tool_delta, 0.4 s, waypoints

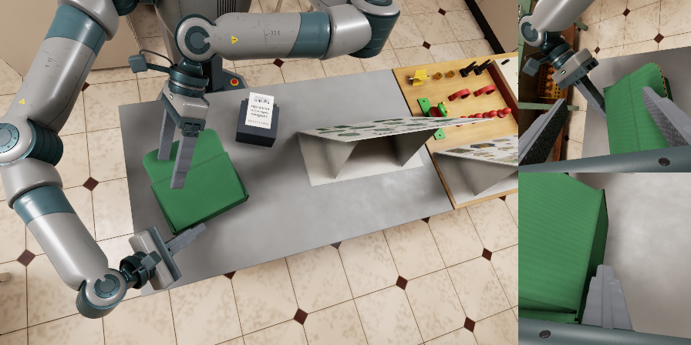R -59 714 58, 59 63 51, 48 23 -85, 0. L -113 544 170, -23 70 -68, -42 56 72, 101. Base. Camera 769, 13 95 29, 99 -14 0

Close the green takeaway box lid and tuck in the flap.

R500499500500500500501 L451582577485500491525 B500500500
